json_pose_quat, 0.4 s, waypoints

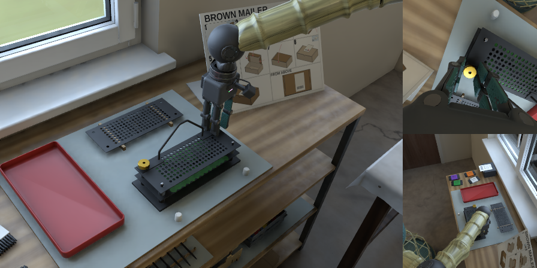R 679 -347 93, 0 0 -100, 6 100 0, 29. Base. Camera 283 406 798, 37 -65 -66, -82 -57 9
{"arm": {"position": [0.679, -0.347, 0.093], "rotation": [0.000, -0.030, -1.000, 0.000], "gripper": 0.029}, "base": [0.000, 0.000, 0.000]}

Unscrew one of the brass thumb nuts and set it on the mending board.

{"arm": {"position": [0.678, -0.346, 0.092], "rotation": [0.001, -0.452, -0.892, -0.001], "gripper": 0.036}}
